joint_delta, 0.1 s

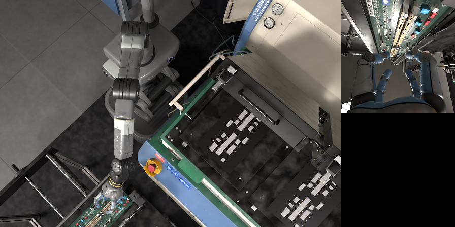R joints 50 67 53 -47 26 19, 386 -556 284, 15 -69 -71, 80 -33 49, 50, tips 0 -32 123, 31 0 123, 0 32 123, -31 0 123. Torso joints 209. Camera 583 -391 1658, -19 20 -96, 73 69 0

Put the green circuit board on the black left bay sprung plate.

R500509492499499500501t500500501i501500501m500501500r499500501
